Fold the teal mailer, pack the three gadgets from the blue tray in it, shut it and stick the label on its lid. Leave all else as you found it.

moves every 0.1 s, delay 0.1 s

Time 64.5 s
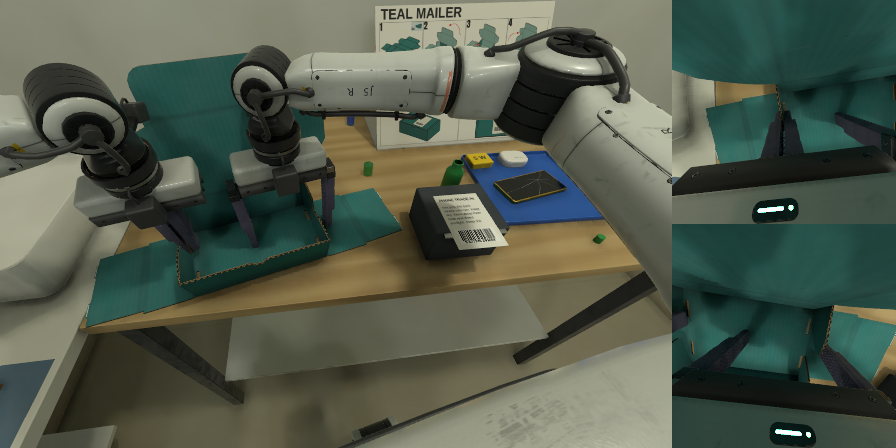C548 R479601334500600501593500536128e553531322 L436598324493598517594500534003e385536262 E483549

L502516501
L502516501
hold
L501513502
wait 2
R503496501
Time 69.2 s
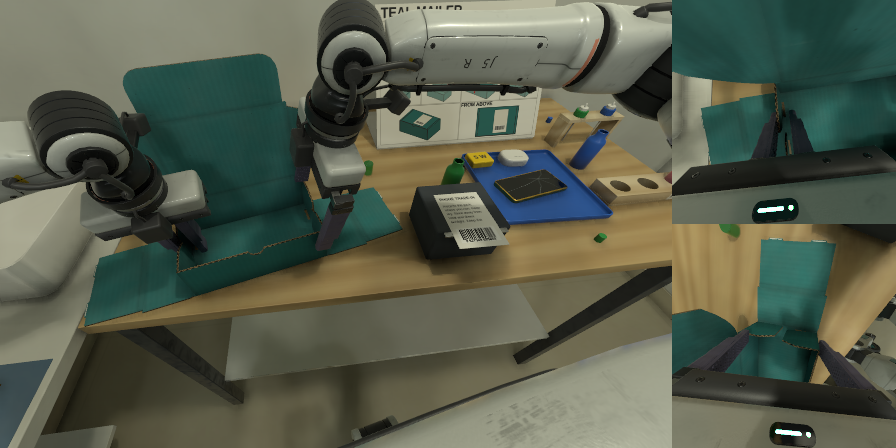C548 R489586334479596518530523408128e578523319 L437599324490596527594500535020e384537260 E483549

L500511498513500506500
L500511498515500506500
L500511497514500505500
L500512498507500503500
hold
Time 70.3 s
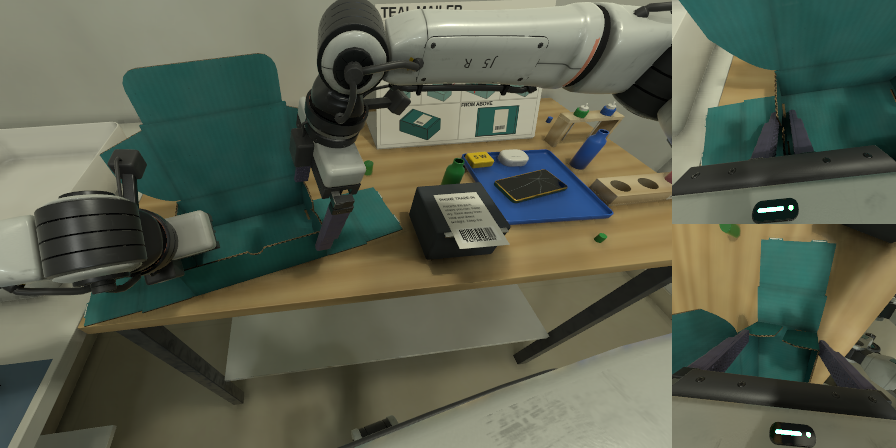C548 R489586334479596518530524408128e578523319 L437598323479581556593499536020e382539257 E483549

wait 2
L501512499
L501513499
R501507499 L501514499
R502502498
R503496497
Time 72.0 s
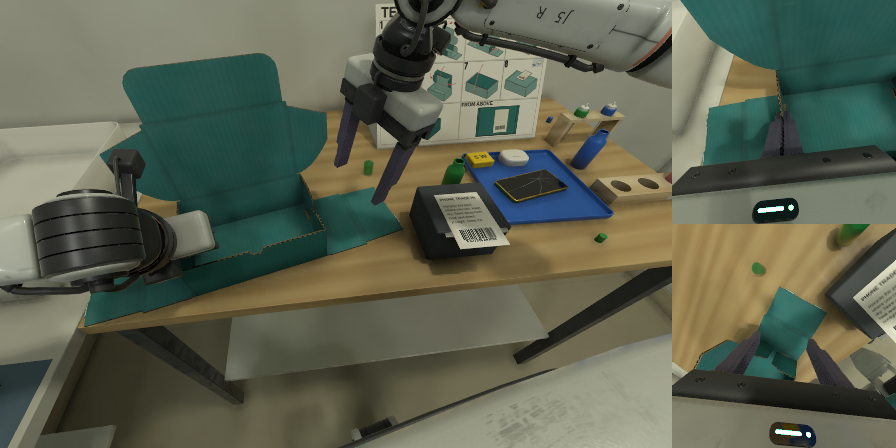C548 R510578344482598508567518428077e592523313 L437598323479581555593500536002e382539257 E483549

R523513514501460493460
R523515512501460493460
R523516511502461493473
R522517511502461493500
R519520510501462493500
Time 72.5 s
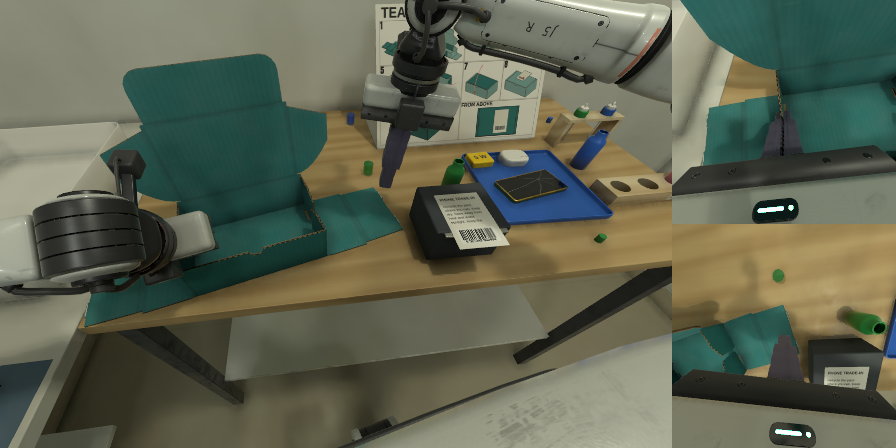C548 R523585350492600500600508495000e593527313 L437598323479581555593500536002e381539257 E483549

R514524507501465493500
R508527504501479496500
R502527502500493499500
R500518501
hold
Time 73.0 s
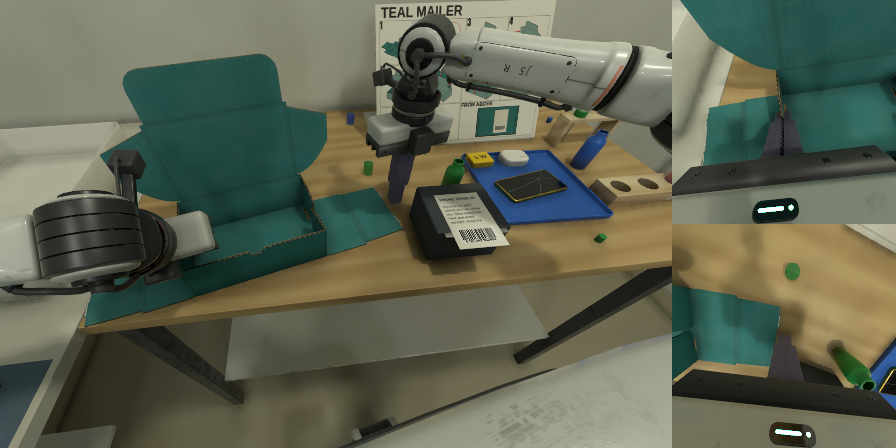C548 R529598353500600499593500536000e593532314 L437598323479581555593500536002e381539257 E483549

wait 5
R499501501
hold
hold
hold
R499505501
R498508500
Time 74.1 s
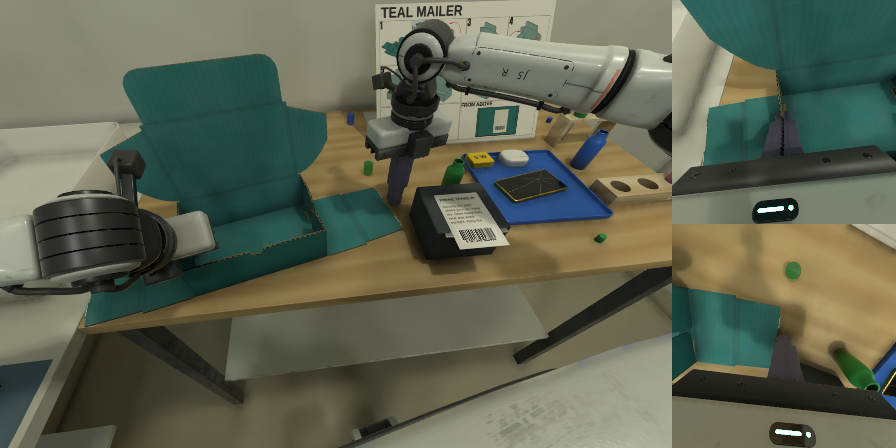C548 R528599353500600500594500535000e593532314 L437599323479581555593500536002e382539257 E483549

R496507499e498499501
R495503499
R494501499
R495501499500500500500
R494501499
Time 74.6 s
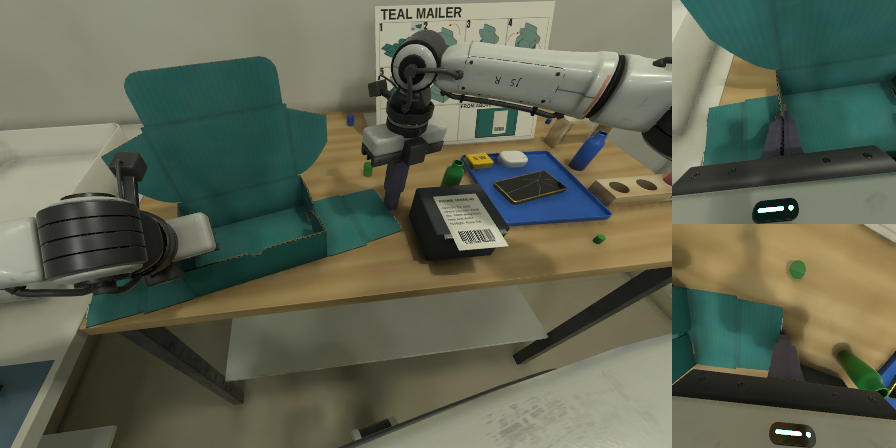C548 R527601352500600500594500535000e591533315 L437599323479581555593500536002e381540257 E483549

R493501498
R492499498
R493497498
R493495498
R493495498
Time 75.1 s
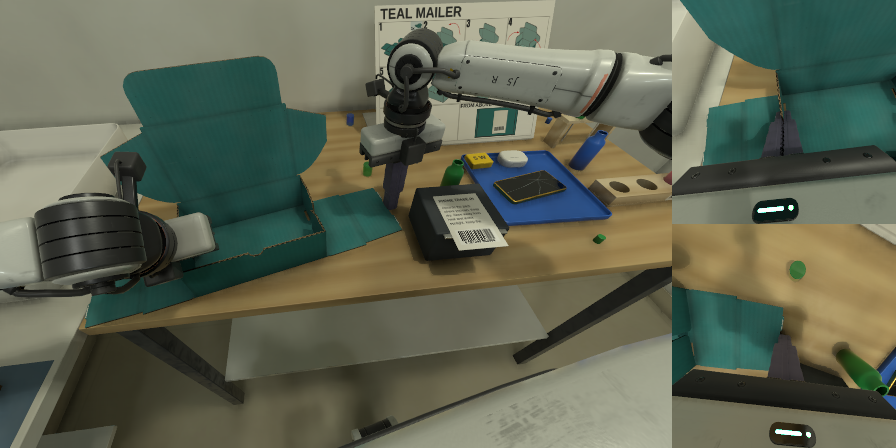C548 R527601352502600500594498535000e591532315 L437599322479581555593500536002e381540257 E483549

R497497500
R501500501
R502504502
R501508501
R498507501 L501514499
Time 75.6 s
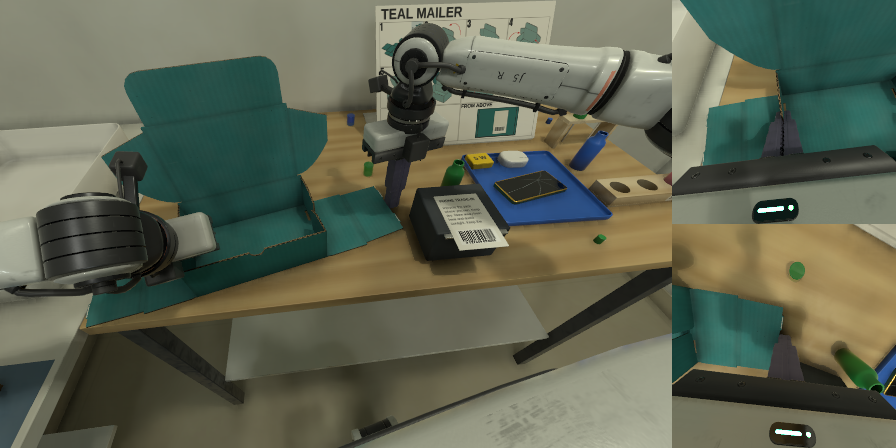C548 R528600352500600500593500536000e592532314 L437599323479581555593500536002e382540257 E483549

R496503500
R496501500
R495501499
R493501499
R492501498
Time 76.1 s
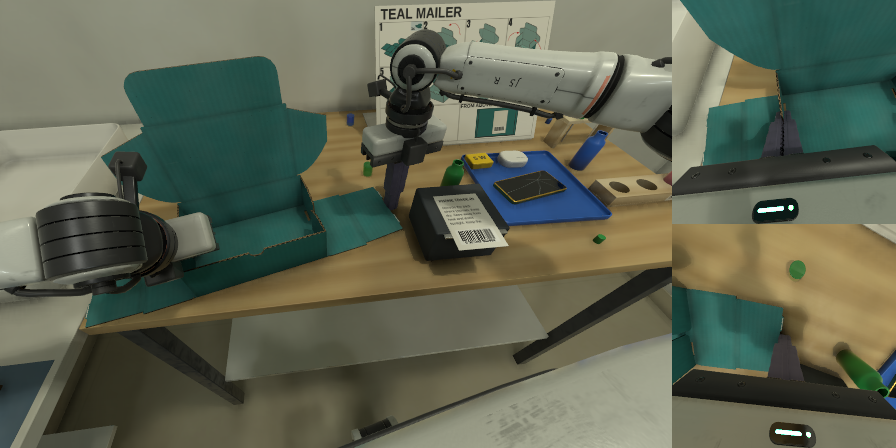C548 R527601352501600500594499535000e591533315 L437599323479581555593500536002e381540257 E483549

R492499498
R493497498
R493495498
R493493498499499503500
R492489498496499509500
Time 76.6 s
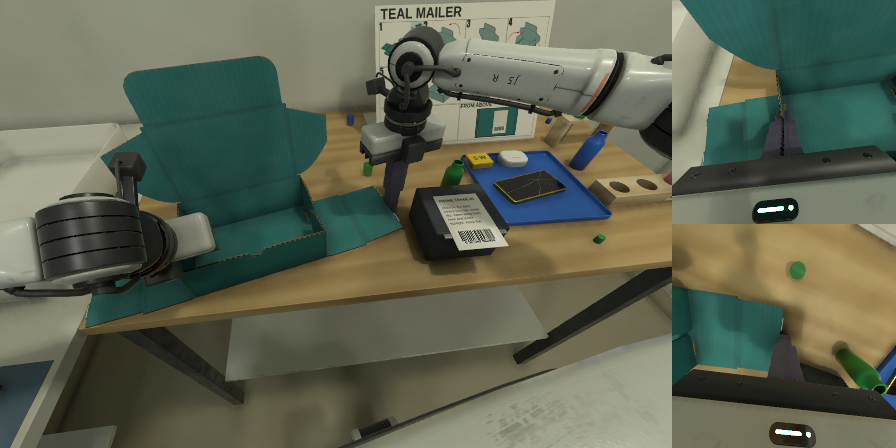C548 R527600352502600500594498535000e591532315 L437599322479581555593500536002e381540257 E483549

R492485498494499515500
R491483497493500518500
R489481497493500518500
R488481497493499518500
R487482496493499518540
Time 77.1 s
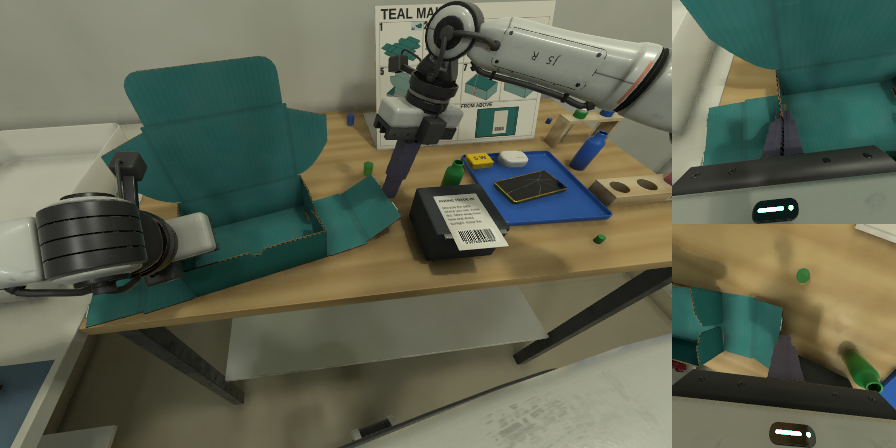C548 R524591351478597491591524534000e598534311 L437599323479581555593500536002e381540257 E483549

R484483495493500518540
R482482494493500518540
R481485492493500518540
R482490490493500517540
R482496491494500514540e507506495
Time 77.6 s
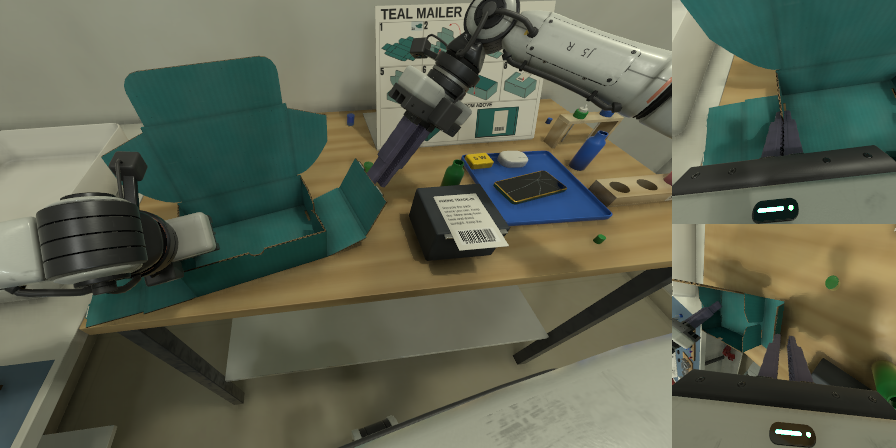C548 R516582348447582480577557529025e603538308 L437599323479581555593500536002e382540257 E483549

R481502493496500511523e503506498 Le500504500
R478504492498500506500
R474506491499500502500
R471504490
R469501489
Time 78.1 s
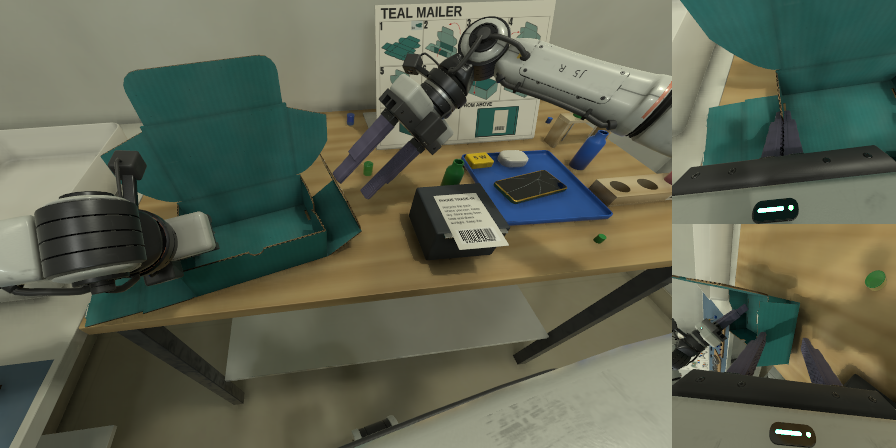C548 R504581342434571475566571525066e603541308 L437599323479581555593500536002e381539257 E483549

R471500490
R473501491
R474502491
R477502492
R486501495
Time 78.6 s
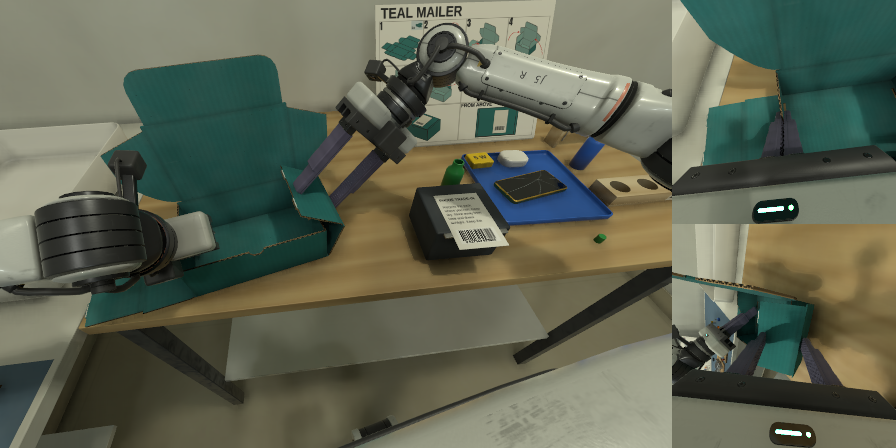C548 R489581336434571475566571525066e596541312 L437599323479581555593500536002e382539257 E483549

hold
hold
hold
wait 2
R500502502
hold
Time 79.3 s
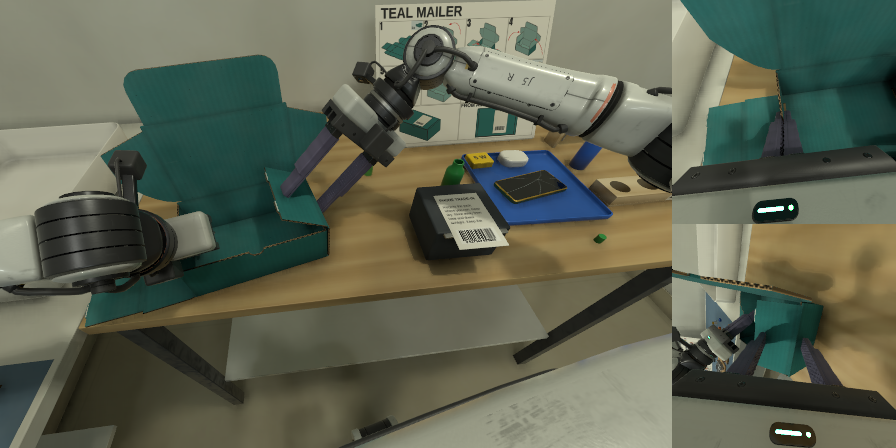C548 R485581335434571475566571525066e594541313 L437599323479581555593500536002e382539257 E483549

hold
hold
R498505500502500492488e491489505
R496509500505500485500e482480510
R496511500507499483500
R497513500506500483490
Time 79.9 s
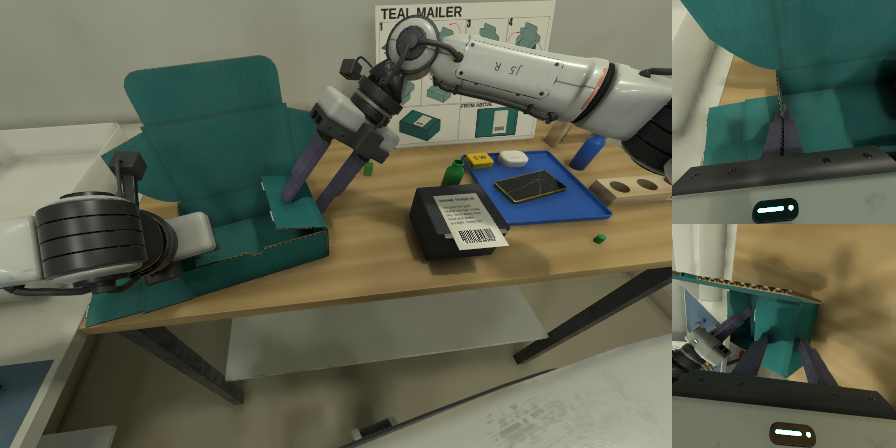C548 R485583335445581479576559528055e590537315 L437599323479581555593500536002e381539257 E483549

R497515499506500483500
R496516499506499484491
R497517499506499484500
R496517499505500485490
R498515499505500484490
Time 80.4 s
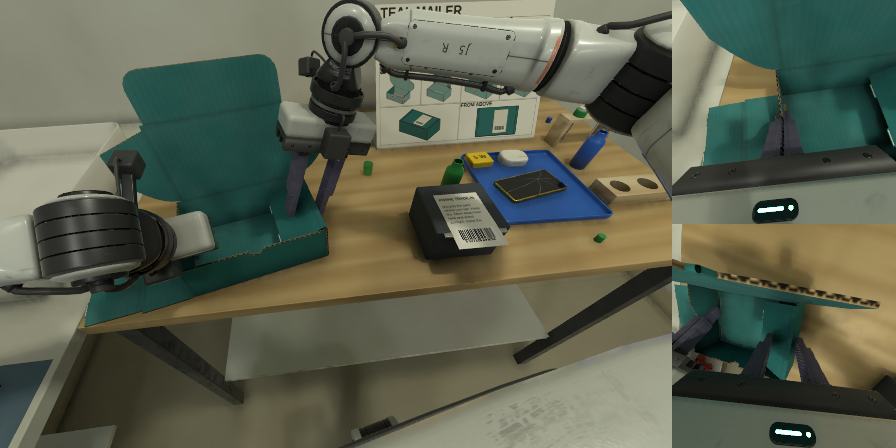C548 R486589336475597491590526534035e575528320 L437599323479581555593500536002e381539257 E483549

R497515499505499485500
R499516499504499488500
R500517500503500491500
R500516500501500495500
R499513500
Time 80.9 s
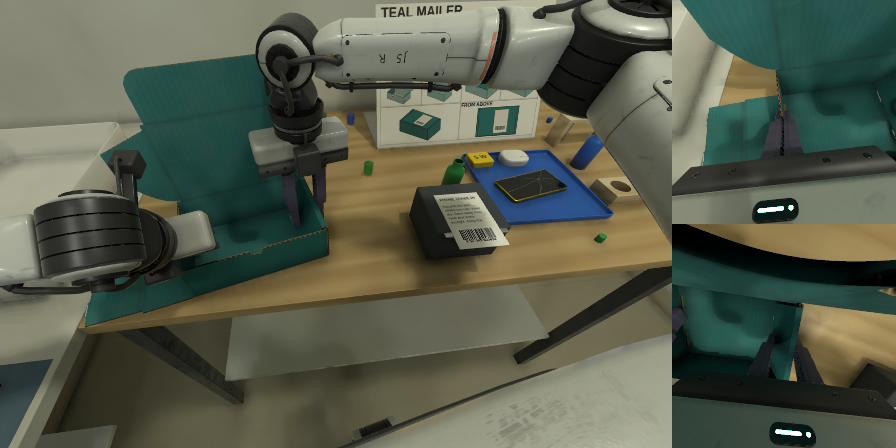C548 R487594336500600500594499535032e560523321 L437598323479581555593500536002e382539257 E483549

R500501501500500500500 L500501501500500500500
hold
hold
hold
hold
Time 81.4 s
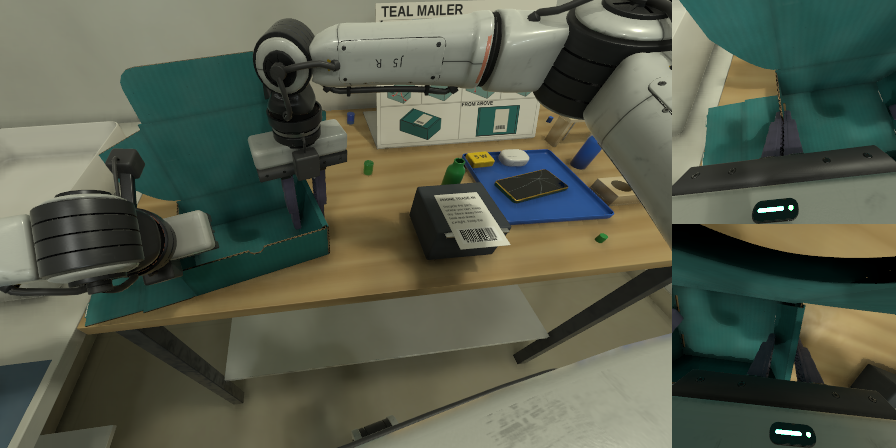C549 R487595336501600501594499535033e560523321 L437598322480581555594499535002e381539257 E483549

R499504499499500501500 L499507499498500501500
R499508498499500501490 L499512497497500501500
R499508498 L499513497
R499509499499499500490
R500507500
R502504501500500500500
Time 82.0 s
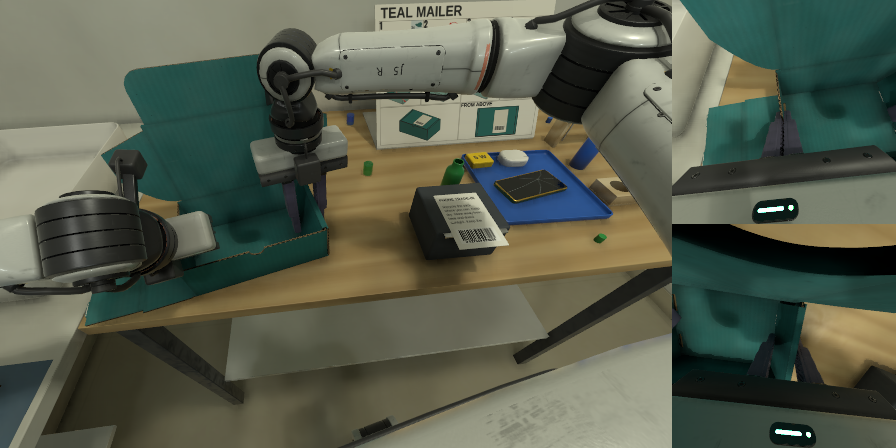C548 R487598335500600500594500535033e560525321 L437599323479581555594500535002e381539257 E483549

R503503501500500500490
R504504502500500499490
R504504502500500498490
R505504502500500498490
hold
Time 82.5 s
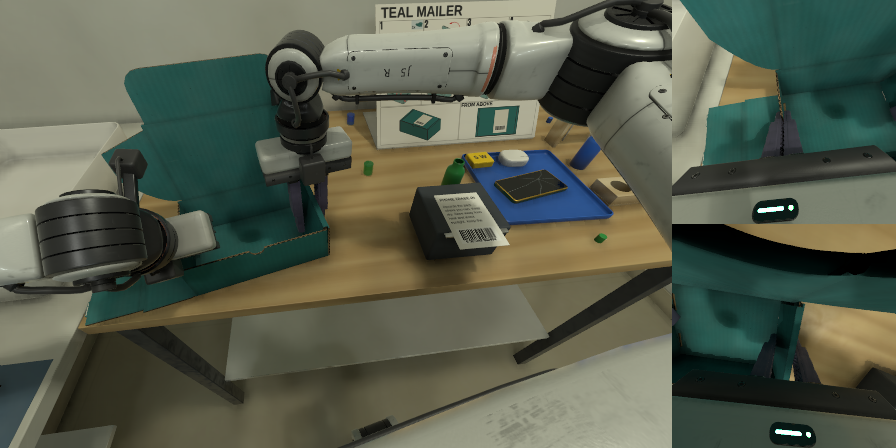C548 R488598336498600499594502535027e562525321 L437598323479581555594500535002e382539257 E483549

R503505502501500497490
R503505502501500497490
R502505501500500498490
R501508501500499498491
R499512500500499499500
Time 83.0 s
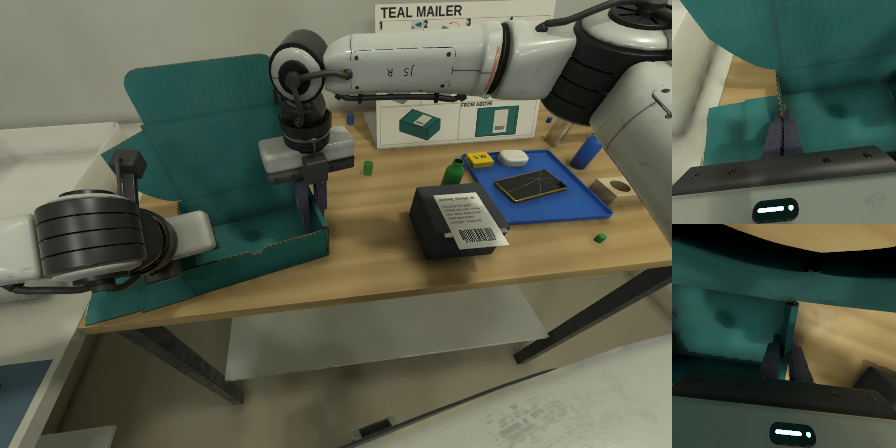C548 R489598336499600500594501535013e562525321 L437599323479581555594500535002e381539257 E483549

R498515499500500500496 L500513497497500500500
R497515499
R498516499
R498516498499499500497
R498515498499499500497
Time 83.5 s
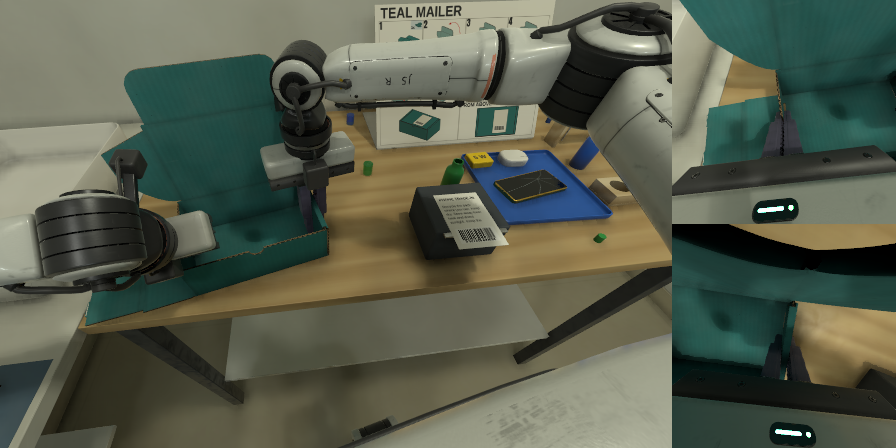C548 R489600337500600501594500535009e562526322 L437599323479581555594500535002e381539257 E483549

R498515498498499500497
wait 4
L500510497497500500516
L500507497
L500505497
L500503498
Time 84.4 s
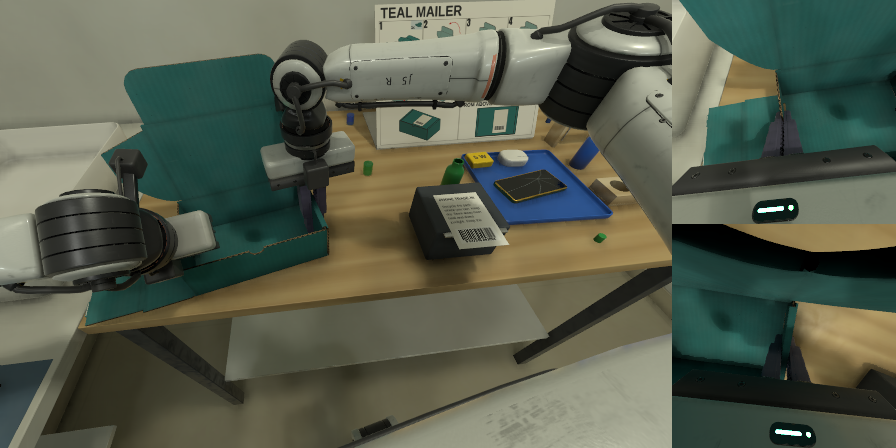C548 R489600337499600501594500535009e562526322 L437598323479581555594500535004e381539257 E483549

L501502500
L501498499497500499500
L502484495487499495500
L503470491476499491500
L505464488472500489500
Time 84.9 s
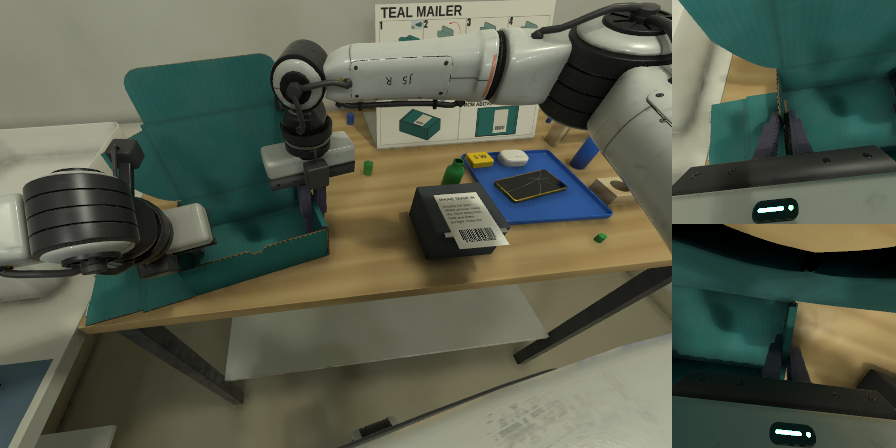C548 R489600337500600501594500535009e563526322 L437595321481587546593501536018e382536258 E483549

R499515499 L502464487473500490481
R504515501 L483474487482500493500
R509515503 L461486487491500496500
R515515505499500498500 L450494487495500498500
R520515507 L450499487495500498500
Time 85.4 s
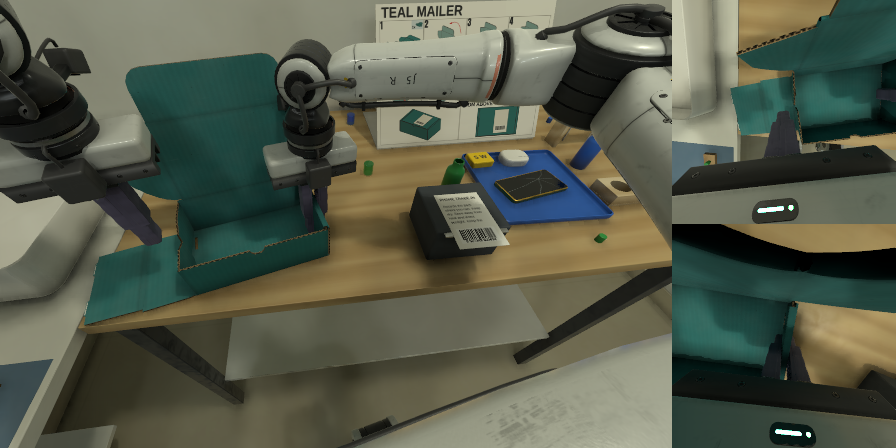C548 R490600337498600500593502536009e564527321 L430579313496599510593501536000e381528255 E483549

R522515508 L453511488494500498500
R521515507 L458524489494500499500
R513515504 L471538493495500500500
R507515501 L485543497497500500500
R504515500 L494529499
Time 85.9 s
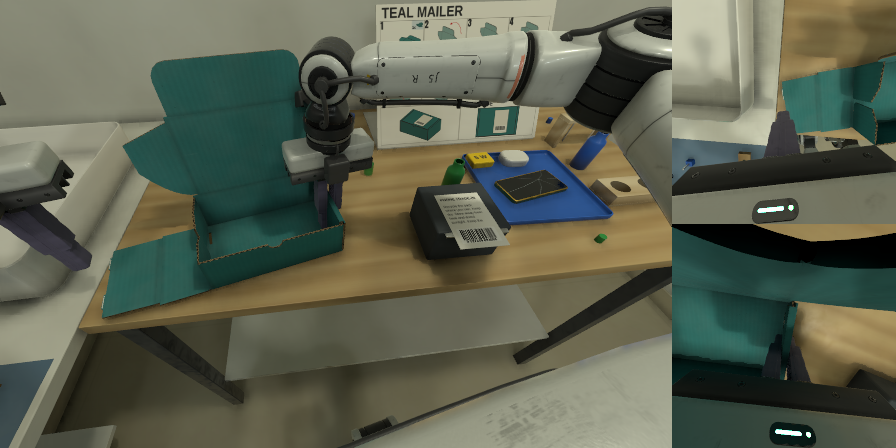C548 R496600339497600500593502536009e570527321 L407588306499600501594500535000e372534241 E483549

hold
L500501501
hold
L500502501
L499506502
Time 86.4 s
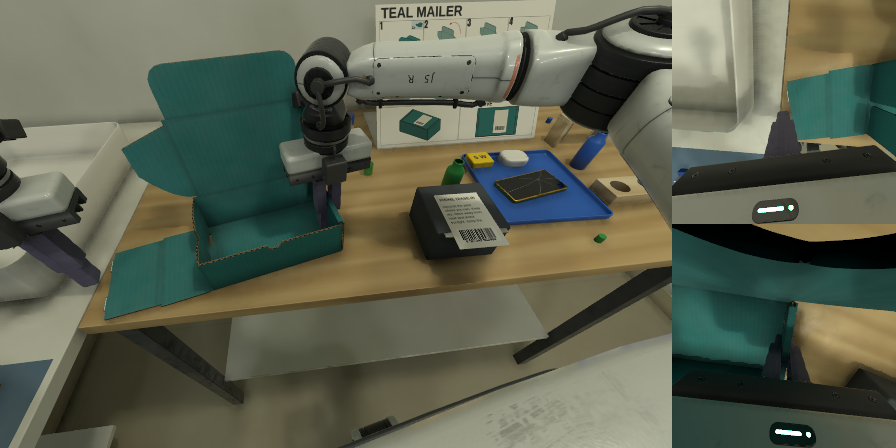C548 R495600339499600500593501535009e569527321 L405595306499600500594501535000e372536240 E483549

L498511502
L498513501
L498512501
L501508502
L504503503
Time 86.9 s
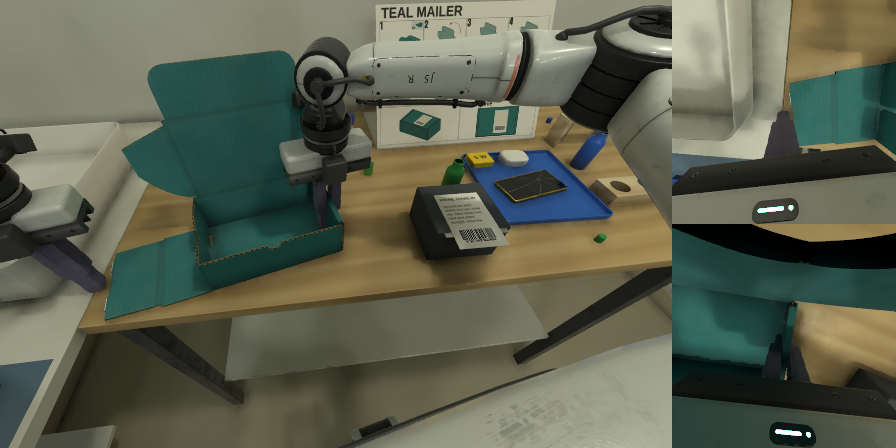C548 R495600339499600500593501535009e569527321 L404600306499600500594501535000e371538240 E483549

L505501504
L504501503
L503501502
L503500502
L503498502
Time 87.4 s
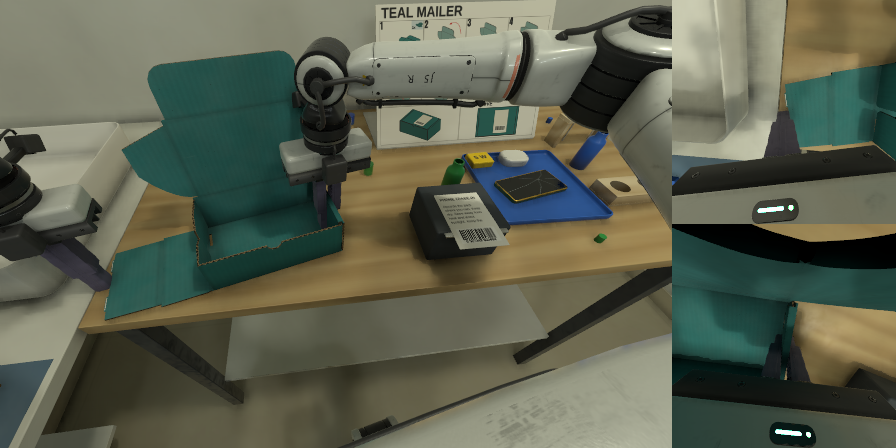C548 R495600339499600500593501535009e569527321 L406601307499600500594501535000e372539241 E483549

L503496502
L503496502
L502496502
L499497501
L495500499
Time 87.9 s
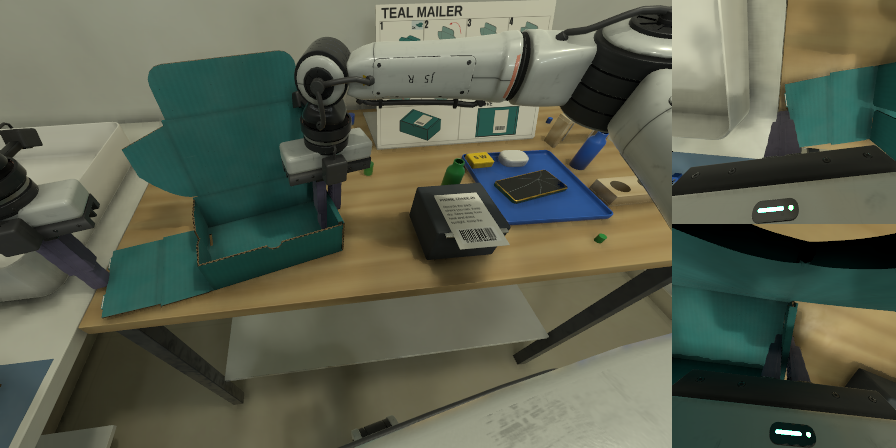C548 R495600339499600500593501536009e569527321 L406599307499600500594501535000e372538241 E483549

L494505499
L497509500
L501507502e500497501
L504503502e501497502
L504500503
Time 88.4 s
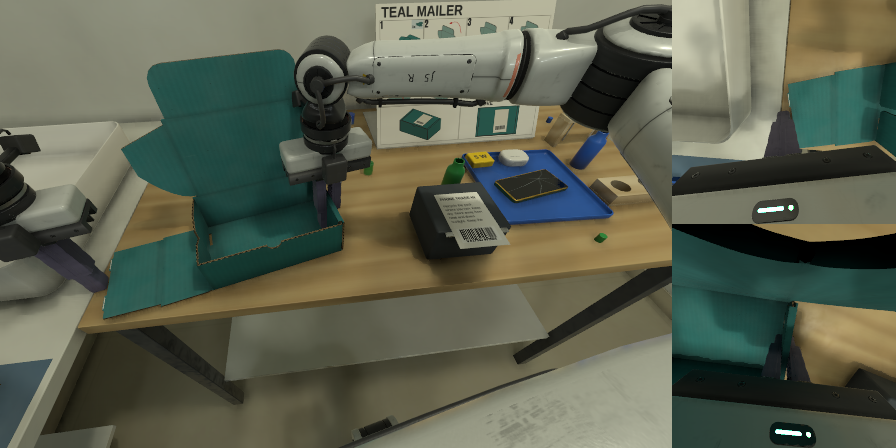C548 R495600339499600500593501536009e569526321 L405600306499600500594501535000e372537240 E483549

L503501502
L503501502
L503501503
L503498503
L503496503
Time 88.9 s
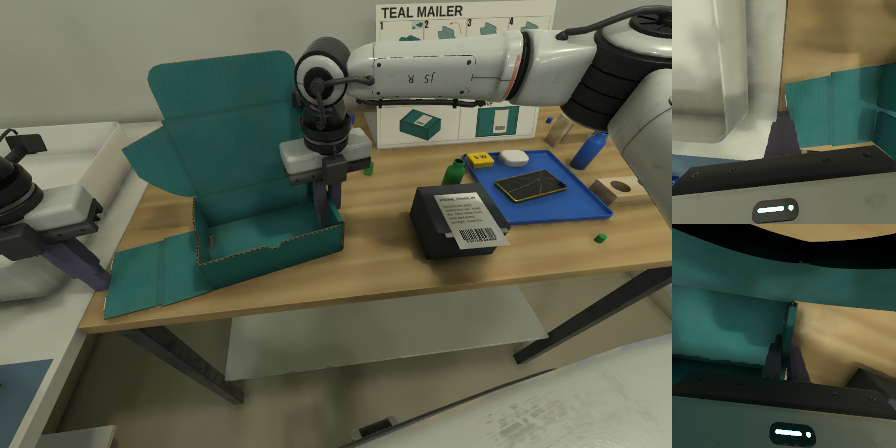C548 R495600339499600500593501535009e569527321 L406601307499600499594502535000e372538241 E483549

L503495502
L503494502500500498500
L504490503503500492500
L505485503505501485500
L507482504506501482500
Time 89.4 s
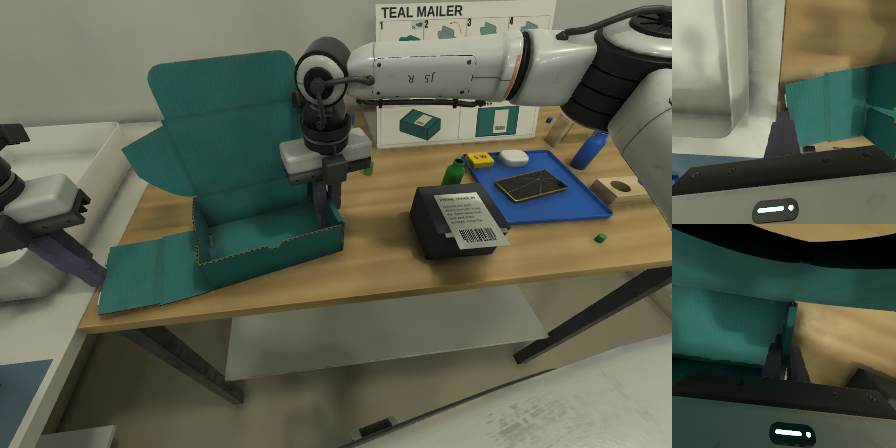C548 R495600339499600500593501536009e569527321 L407596307506600502593493535000e371537240 E483549

L509481505507500483500
L510481505507500483500
L512482506506500482540
L515482507506500482540
L518482508507500483540
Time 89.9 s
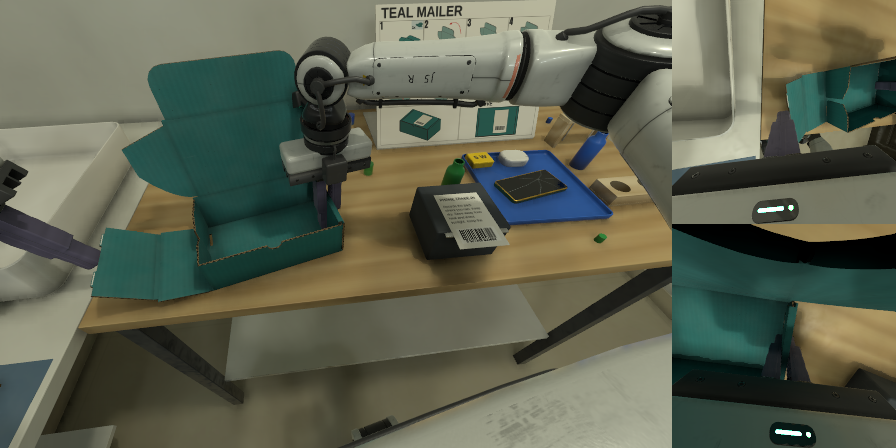C548 R495600339499600500593501536009e569527321 L412585309538591514585459533000e368538229 E483549

L520485507507500483540
L520490505506500483540
L519497506505500485527
L520502507504500489500
L522505509502500494500
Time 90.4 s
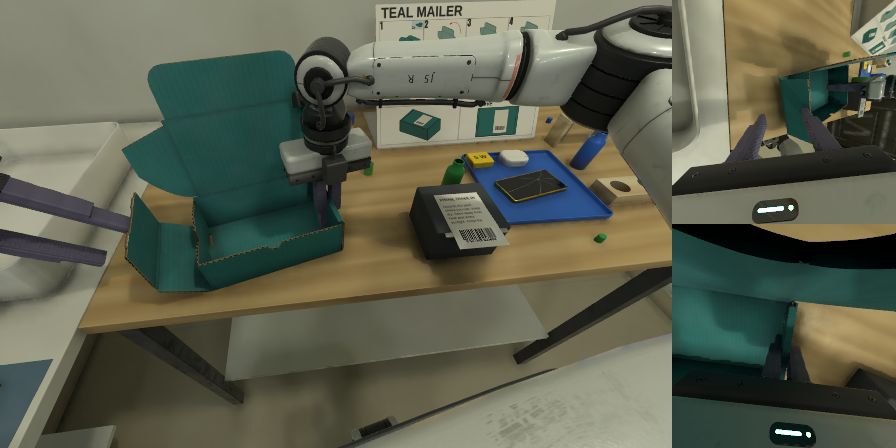C548 R495600339499600500593501536009e569527321 L422580312563574524569432526066e367542223 E483549

L525506511e502501510
L529504512
L530501513
L529501512
L527502511
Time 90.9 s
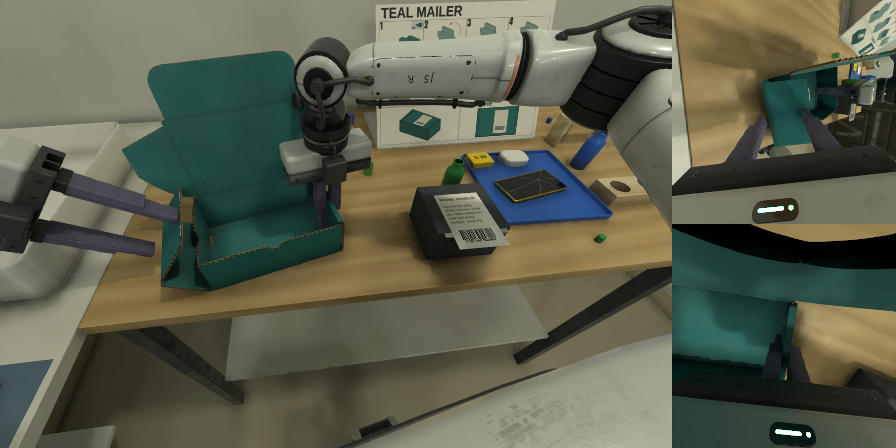C548 R495600339499600500593501536009e569527321 L437581317566571525567430526066e368543230 E483549

L526502511
L523501510
L514501506
hold
hold
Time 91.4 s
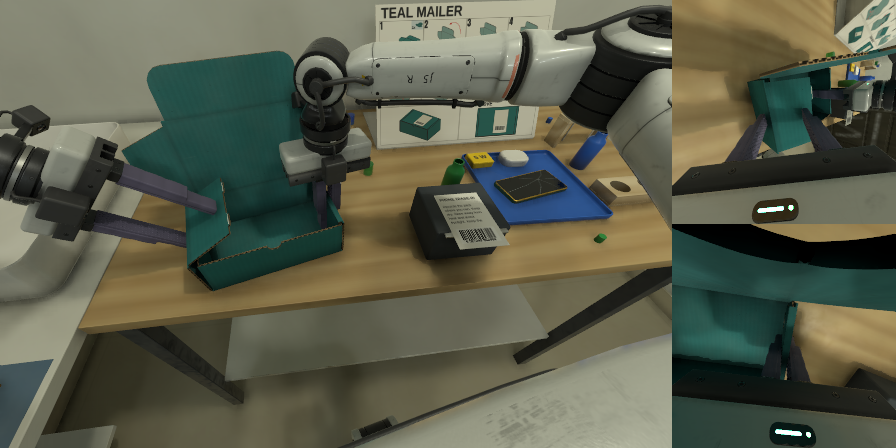C548 R495600339499600500593501536009e568527321 L448581321565572524567430526066e371544238 E483549

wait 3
L499502502
hold
hold
L500502502
hold
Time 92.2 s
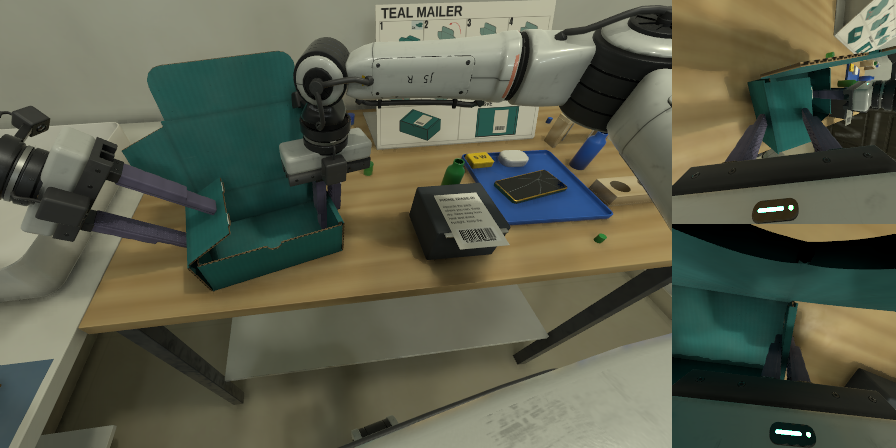C548 R495600339499600500593500536009e568527321 L448581321566571525567430525066e371544238 E483549

hold
L502505502497500507488
L504509502494500514500
L503511502493500517500
Re500506501 L501513502493500518500e513483526
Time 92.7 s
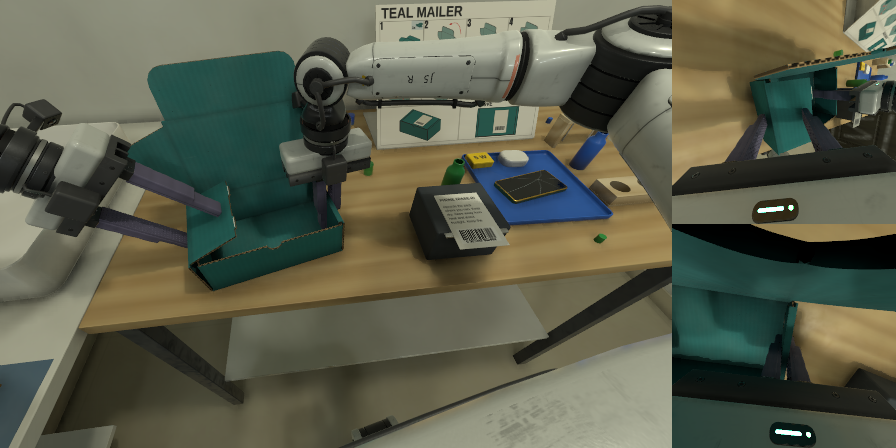C548 R495600339499600500593501536009e568527321 L448583322558579522573438528066e373542243 E483549

L501514502493501517489e515483527
L501514501493501517485
L499514501494500517500
R504515500 L500513501494500516490
L498513500493500516490
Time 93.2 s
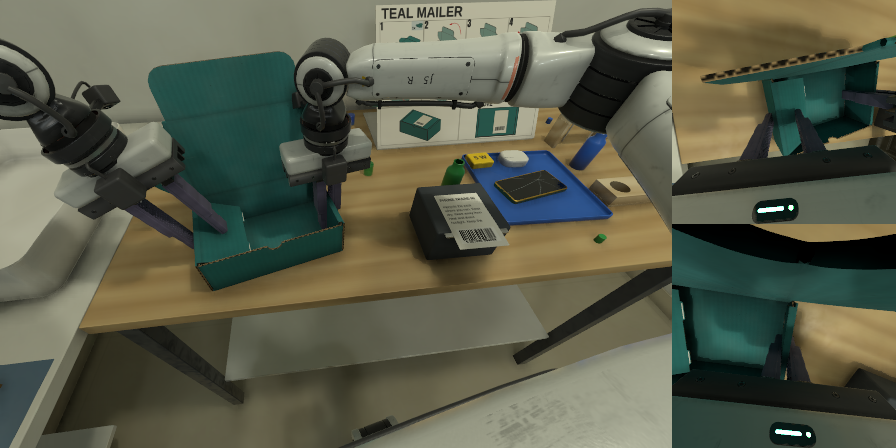C548 R495600339499600500593500536009e568527321 L448589322528595511589470534040e382534257 E483549

L500514500494501516500
L498515500495501514500
L497514500495500510500
L498514500497500506500
L499513500499500502493
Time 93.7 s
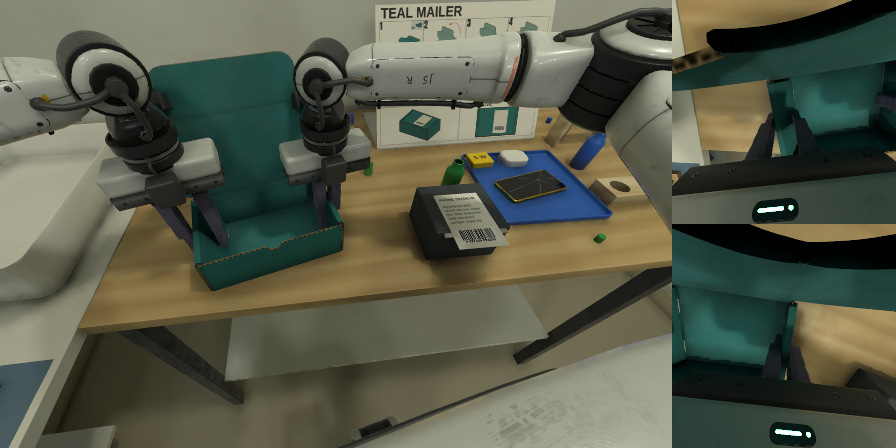C548 R495600339499600500593500536009e568527321 L447594321501600500594499535031e393529268 E483549

L499510501
L498508501500500500485
L497507500
L495507499499500501490
L494507499499500502490
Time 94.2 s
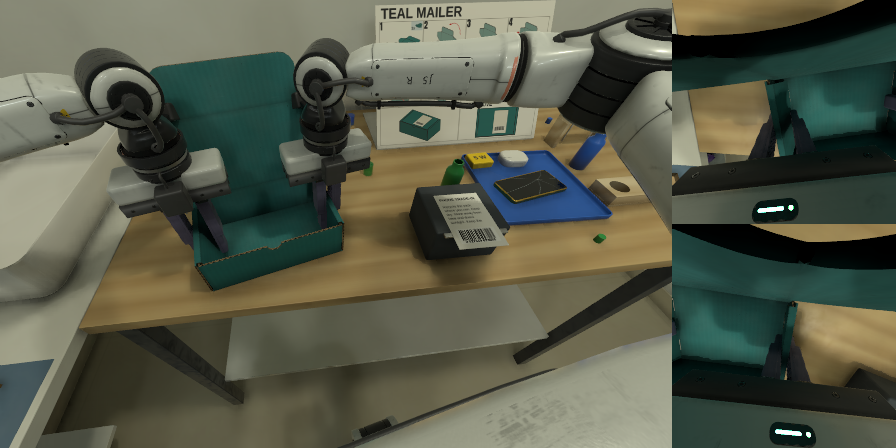C548 R495600339499600500593500536009e568527321 L447597321501600500594499535024e393531269 E483549

L493507499499500502490
L493507498499500502490
L493507498498500502490
L493507498498500502490
L494507499498500503492
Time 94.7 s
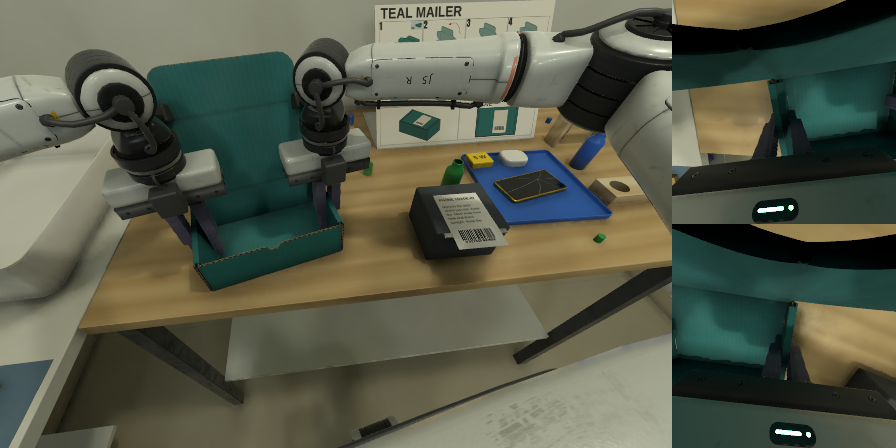C548 R495600339499600500593500536009e568527321 L445597321502600501594498535015e391531267 E483549

hold
L497507500499500501497
L497510500
L497513500
L497516500
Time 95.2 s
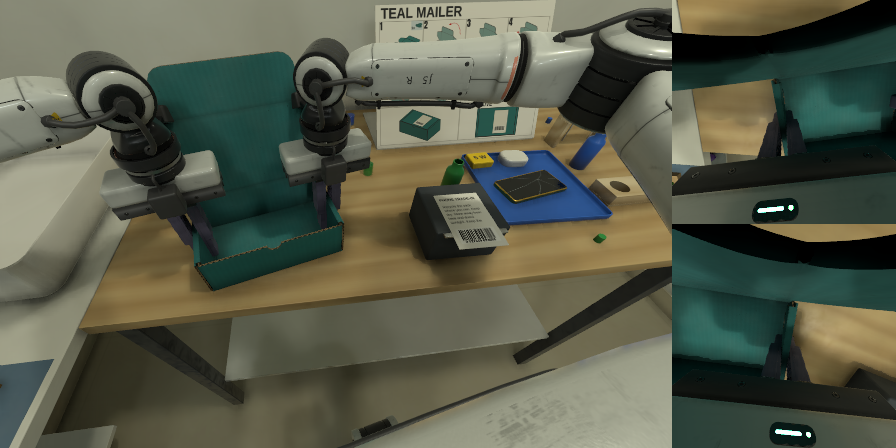C548 R495600339499600500593500536009e568527321 L445598320500600500593500535009e391531268 E483549

L497519500
L497519499
L497518499
hold
hold
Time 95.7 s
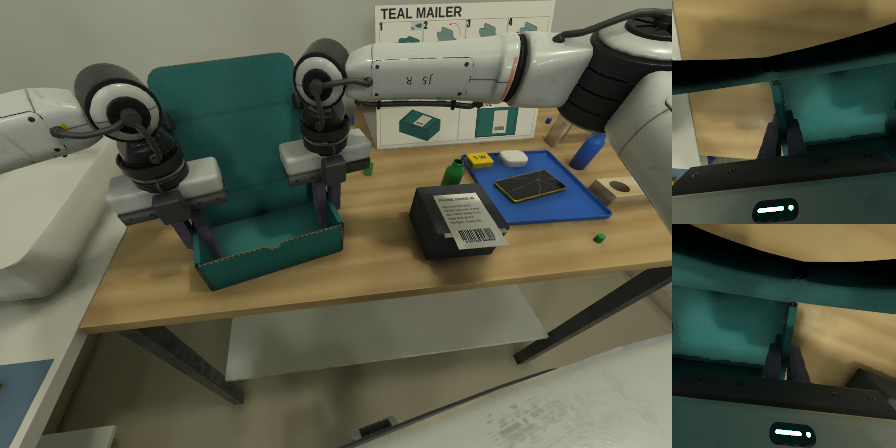C548 R495600340499600501593500536009e568527321 L444601321500600501593500536009e391532268 E483549

L497516499
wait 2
R501510500499500499511 L498511498498501501511
R498506500e497498500 L499507498
R498502500 L500503498
R498498500 L503499499
R497487500 L504488499
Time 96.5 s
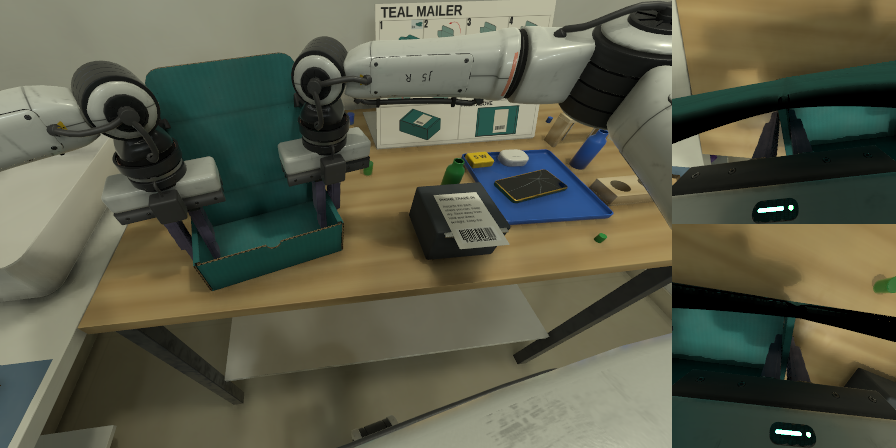C548 R495600339500600501593500536011e568526321 L444600320499600500593501536019e391532267 E483549

R500474501 L501474500500500500500
R500462500 L501461500
R501455500500500500540 L500457500500498499540e502477498
R508457498500500500540 L500470500498488496540
R516464496500500500540 L500487500496477492540
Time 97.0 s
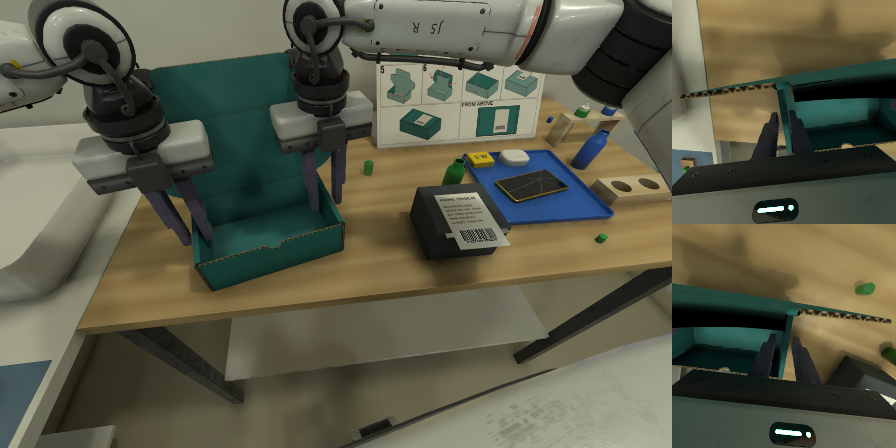C549 R495584339500600500593500536041e567519319 L445585319500600499593500536020e392524267 E483549

R529477494500502500531 L499495500496472490540
R540489491499505500500e537495490 L499496500496471490540
R545494490499511500500e541497487 L500495500496471491525
R545495491500517499500 L500496500496472491500
R545496497499520499500 L499496500496472490500
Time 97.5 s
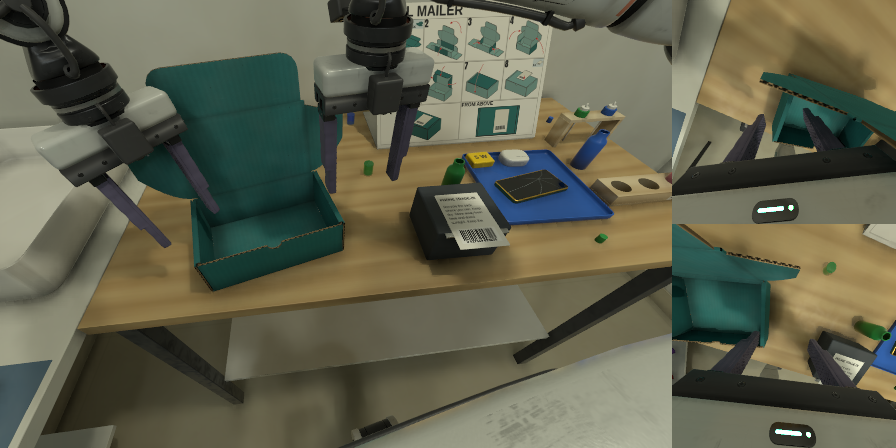C549 R512572335499600500596501527091e584514314 L444579319518598497563491578070e388525262 E483549

R545498504499521499500 L499495500496472490500
R544500511499521499500 L500496499496472490500
R543501515500520499500 L500499497496472490500
R543501517500520499500 L498502496496472490500e484505478
R543500517500520500500 L499503496495472490500e484505476
